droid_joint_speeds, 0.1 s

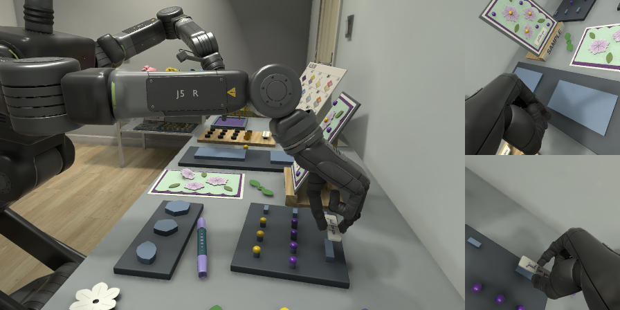R joints 99 35 -86 47 76 -57 18, 744 -348 66, 0 0 -100, 100 -6 0, 5, tips 15 33 124, 16 62 126, 7 44 67, -10 41 60, -22 40 54. L joints 136 47 -124 116 88 -42 36, 503 137 113, 0 0 -100, -82 57 0, 0, tips 21 -44 80, 18 -46 124, 7 -44 75, -10 -40 66, -22 -39 60. Torso joints 181. Base. Camera 644 -815 325, -11 94 -32, 99 13 3

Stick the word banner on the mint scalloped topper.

[0.00, 0.00, 0.00, 0.00, 0.00, 0.00, 0.00, 1.00, 0.000, 0.000, 0.000, 0.000, 0.000, 0.000, 0.000, 0.000, 0.000, 0.000, 0.000, 0.000, 0.000, 0.000, 0.000, 0.00, 0.00, 0.00, 0.00, 0.00, 0.00, 0.00, 1.00, 0.000, 0.000, 0.000, 0.000, 0.000, 0.000, 0.000, 0.000, 0.000, 0.000, 0.000, 0.000, 0.000, 0.000, 0.000, 0.000, 0.000, 0.000, 0.00]
